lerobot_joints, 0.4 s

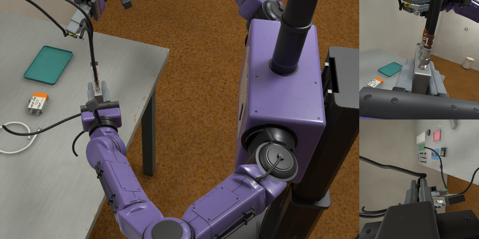R joints 115 57 74 99 -14 -41 34, 580 -92 1215, 34 89 -31, 8 -35 -93, 7. L joints 104 54 63 117 64 -24 37, 505 3 1109, 31 -95 0, -95 -31 0, 24. Torso joints 764. Camera 231 833 2049, 4 -63 -78, -99 -11 4
{"right_j1.pos": 115.4, "right_j2.pos": 56.8, "right_j3.pos": 74.2, "right_j4.pos": 99.1, "right_j5.pos": -13.5, "right_j6.pos": -40.8, "right_j7.pos": 33.9, "right_grip.pos": 8, "left_j1.pos": 103.9, "left_j2.pos": 53.9, "left_j3.pos": 62.7, "left_j4.pos": 116.8, "left_j5.pos": 63.6, "left_j6.pos": -24.1, "left_j7.pos": 37.0, "left_grip.pos": 26, "t1.pos": 764.3}

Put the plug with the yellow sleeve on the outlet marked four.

{"right_j1.pos": 109.6, "right_j2.pos": 59.1, "right_j3.pos": 77.8, "right_j4.pos": 110.3, "right_j5.pos": -9.7, "right_j6.pos": -25.4, "right_j7.pos": 28.1, "right_grip.pos": 0, "left_j1.pos": 103.8, "left_j2.pos": 53.8, "left_j3.pos": 62.8, "left_j4.pos": 116.7, "left_j5.pos": 63.7, "left_j6.pos": -24.1, "left_j7.pos": 36.9, "left_grip.pos": 0, "t1.pos": 764.5}
